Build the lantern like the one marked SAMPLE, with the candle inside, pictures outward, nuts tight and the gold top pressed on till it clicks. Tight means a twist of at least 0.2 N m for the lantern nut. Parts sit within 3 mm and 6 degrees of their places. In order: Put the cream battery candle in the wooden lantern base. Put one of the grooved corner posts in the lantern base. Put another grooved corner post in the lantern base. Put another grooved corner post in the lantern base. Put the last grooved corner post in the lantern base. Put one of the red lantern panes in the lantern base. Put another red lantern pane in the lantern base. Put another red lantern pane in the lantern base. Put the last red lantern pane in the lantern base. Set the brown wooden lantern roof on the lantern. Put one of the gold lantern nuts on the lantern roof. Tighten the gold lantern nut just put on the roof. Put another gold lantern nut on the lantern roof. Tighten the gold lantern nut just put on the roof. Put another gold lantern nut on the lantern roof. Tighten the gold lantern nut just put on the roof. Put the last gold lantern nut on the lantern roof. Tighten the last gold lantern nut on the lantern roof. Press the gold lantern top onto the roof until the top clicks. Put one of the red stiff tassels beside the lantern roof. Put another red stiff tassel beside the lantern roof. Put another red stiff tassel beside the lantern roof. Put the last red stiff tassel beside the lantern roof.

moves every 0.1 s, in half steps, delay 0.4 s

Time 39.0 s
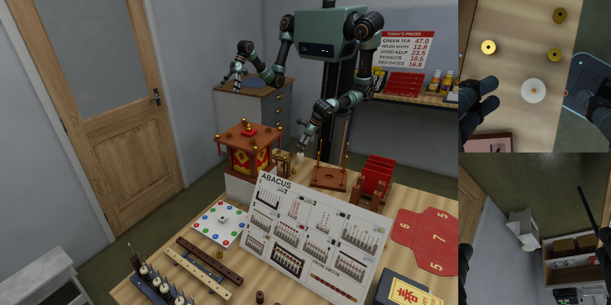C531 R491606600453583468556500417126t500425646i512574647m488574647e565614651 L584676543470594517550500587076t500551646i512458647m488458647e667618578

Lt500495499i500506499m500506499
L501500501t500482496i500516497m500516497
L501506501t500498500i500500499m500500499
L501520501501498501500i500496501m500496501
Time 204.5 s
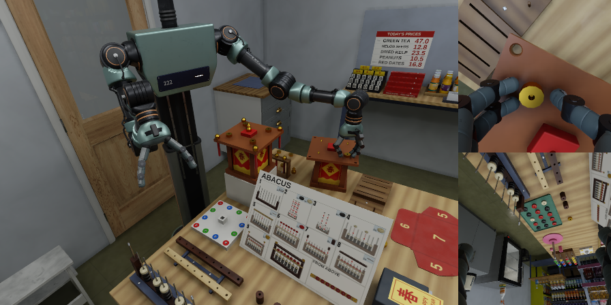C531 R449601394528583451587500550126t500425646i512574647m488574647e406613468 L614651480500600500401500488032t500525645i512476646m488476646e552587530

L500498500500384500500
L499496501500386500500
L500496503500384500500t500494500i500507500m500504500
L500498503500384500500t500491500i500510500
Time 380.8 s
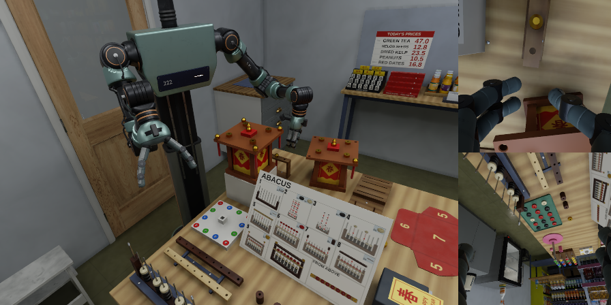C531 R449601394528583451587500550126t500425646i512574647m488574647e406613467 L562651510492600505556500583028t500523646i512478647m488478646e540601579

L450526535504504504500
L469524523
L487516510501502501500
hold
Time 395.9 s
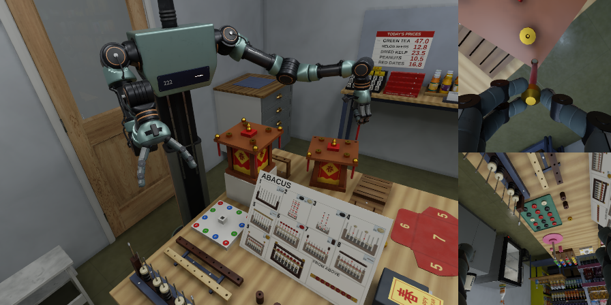C531 R449601394528583451587500550126t500425646i512574647m488574647e406613467 L638628512511599499489503599011t500513645i512485646m488485646e563579555

L497514503496500501500
L496518501
L496528501
L496542501t500489496i500510497m500511496
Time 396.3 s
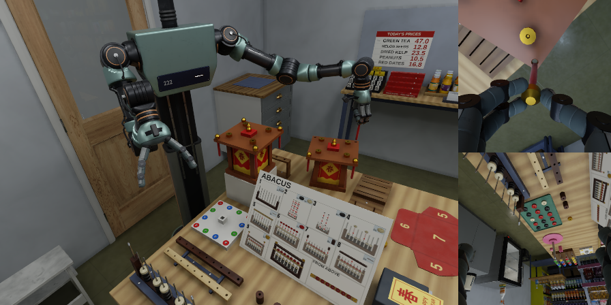C531 R449601394528583451587500550126t500425646i512574647m488574647e406613467 L638629512512599499489503599011t500513645i512485646m488485646e563579555

L497554500
L496564501
L496558501
L496542501
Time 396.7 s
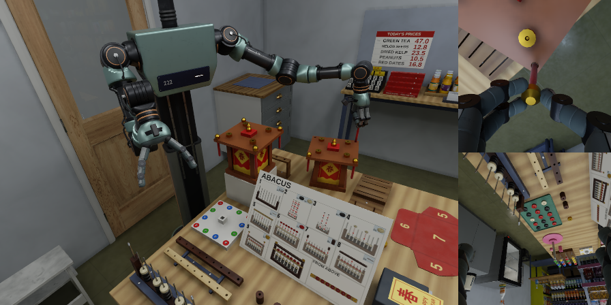C531 R449601394528583451587500550126t500425646i512574647m488574647e406613467 L637633512511599497489504599011t500513645i512485646m488485646e563580556

L497528500
L496520501
L496510501
hold
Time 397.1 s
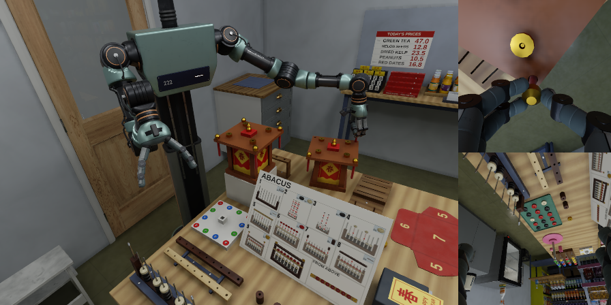C531 R449601394528583451587500550126t500425646i512574647m488574647e406613467 L637646512510599497489504599011t500514645i512486646m488485646e561582552

hold
hold
hold
hold
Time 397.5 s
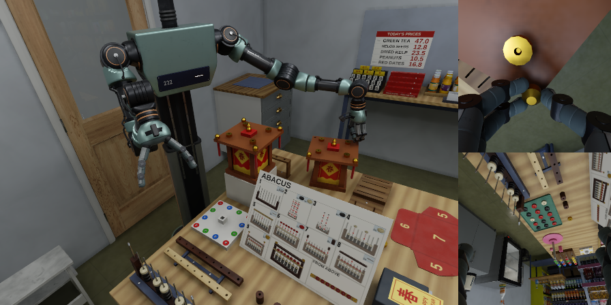C531 R449601394528582451587500550126t500425646i512574647m488574647e406613467 L637652512511599497489504599011t500514645i512486646m488485646e560583550

hold
L496494501
hold
L496496501
hold
Lt500491496i500507497m500507497
Lt500497499i500502499m500503499
L497494500t500501500i500499500m500499500
Lt500502500i500498500m500498500
Lt500503500i500497500m500497500
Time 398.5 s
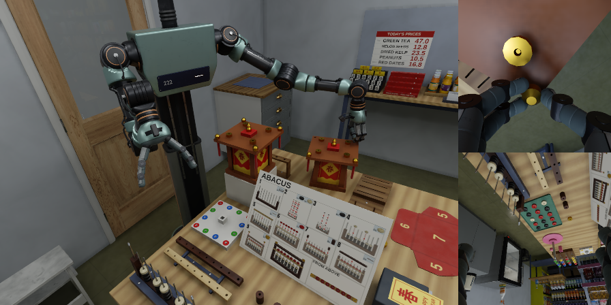C531 R449601394528583451587500550126t500425646i512574647m488574647e406613467 L637651512511599497489504599011t500514645i512486646m488485646e560583551

Lt500503500i500497500m500497500
hold
Lt500502500m500499500
L496492501t500505500i500496500m500497500
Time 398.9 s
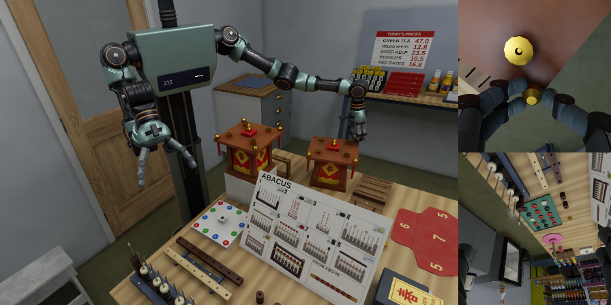C531 R449601394528583451587500550126t500425646i512574647m488574647e406613467 L637651512511599497489504599015t500516646i512484646m488483646e560583550

L496478501
L492466503500502500500
L477464506501504501500
L458472511500508503500m500499500
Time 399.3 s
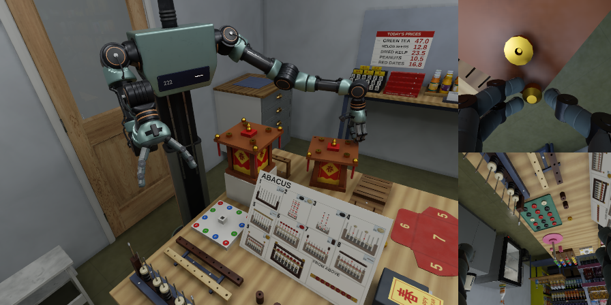C531 R449601394528583451587500550126t500425646i512574647m488574647e406613467 L637651512511599497489504599021t500519646i512481646m488481646e560583550

L428478515500514506500
L404482520500520508500
L384490522501524510500
L373496525501526510500
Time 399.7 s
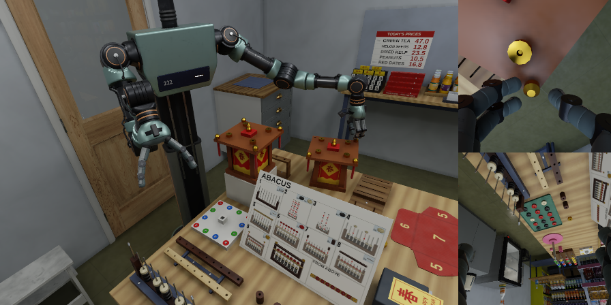C531 R449601394528583451587500550126t500425646i512574647m488574647e406613467 L635645513510599497491504600028t500523646i512478647m488479646e560583554

L370504525501528510500
L367510525503528511500
L366516527504528513500
L368520527503526511500
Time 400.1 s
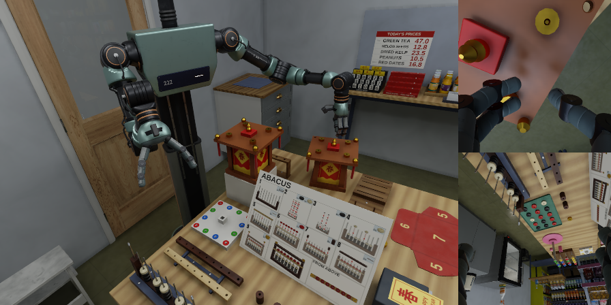C531 R449601394528583451587500550126t500425646i512574647m488574647e406613467 L615643516505600497506503600028t500523646i512478647m488478646e558584574

L373524528503526511500
L373526528504526513500
L373528528506526511500
L375530528504526510500
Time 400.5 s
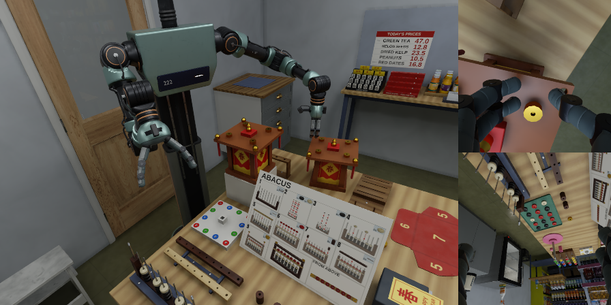C531 R449601394528583451587500550126t500425646i512574647m488574647e406613467 L584647522497600500528501596028t500523646i512478647m488478646e557569594

L375530528506526508500
L377528527506524508500
L385526524506522508500
L405526521506520506500
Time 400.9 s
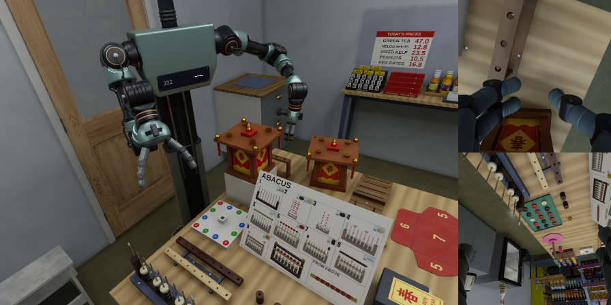C531 R449601394528583451587500550126t500425646i512574647m488574647e406613467 L557653528490599504545501589028t500523646i512478647m488478646e553570600

L438524514504514504500
L460524508503508503500
L483514506
L494506503
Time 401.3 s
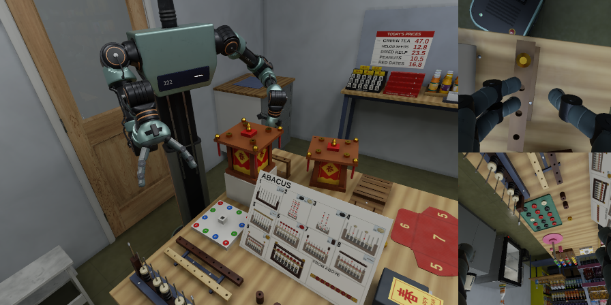C531 R449601394528583451587500550126t500425646i512574647m488574647e406613467 L537658532486599509558500582028t500523646i512478647m488478646e538585604

hold
hold
hold
hold
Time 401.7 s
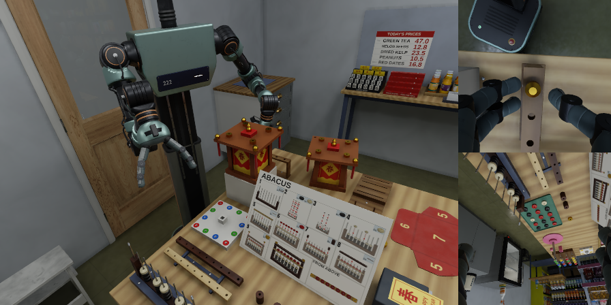C531 R449601394528583451587500550126t500425646i512574647m488574647e406613467 L529662534485598512562500578028t500523646i512478647m488478646e523596604

hold
L500500500
hold
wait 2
L497514500
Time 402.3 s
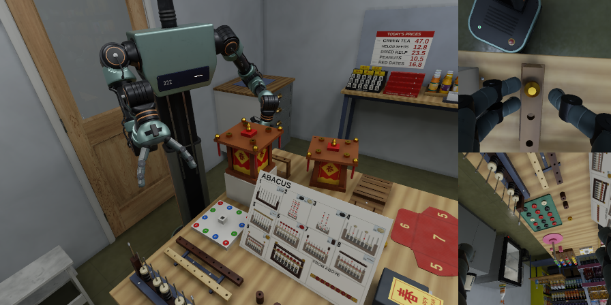C531 R449601394528582451587500550126t500425646i512574647m488574647e406613467 L530662534485598512562500578028t500523646i512478647m488478646e523596604

L497528500t500495500i500504500m500504500
L497534500t500494500i500505500m500505500
L497530500
L499518501t500494500i500505500m500505500
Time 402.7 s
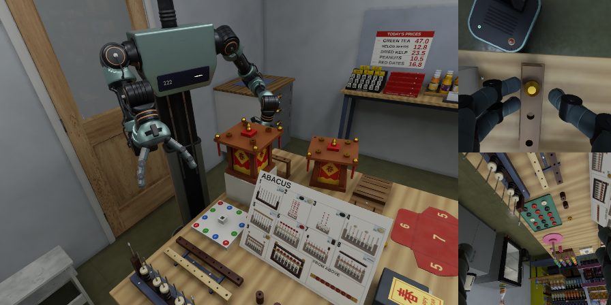C531 R449601394528583451587500550126t500425646i512574647m488574647e406613467 L530663534485598512562500578028t500523646i512478647m488478646e522597604

Lt500494500i500505500m500505500
Lt500494500i500505500m500500501
Lt500499500i500501500m500501500
Lt500494497i500504498m500505498
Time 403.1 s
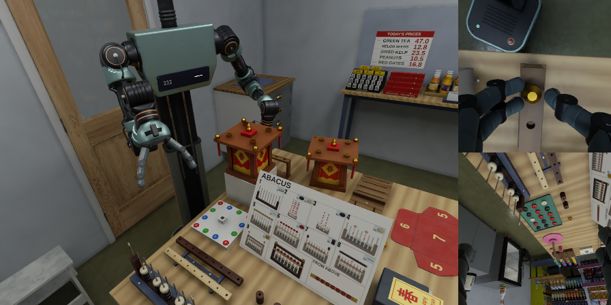C531 R449601394528583451587500550126t500425646i512574647m488574647e406613467 L530670533485598512562500578018t500518646i512482647m488482646e516601602

Lt500490495i500507497m500509496
L499492501
L499480501i500508498m500510497
L499468501t500492497i500508497
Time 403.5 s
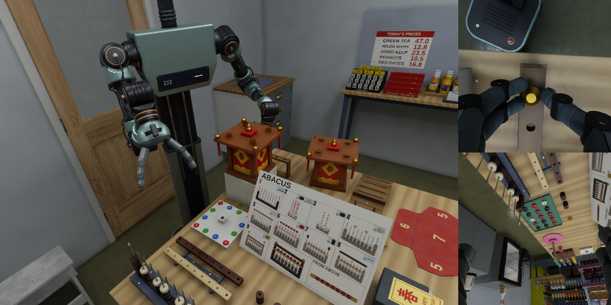C531 R449601394528583451587500550126t500425646i512574647m488574647e406613467 L530670533485598512562500578014t500515646i512485647m488482647e517601602

L499458501
L499448501
L499438501
L499434501
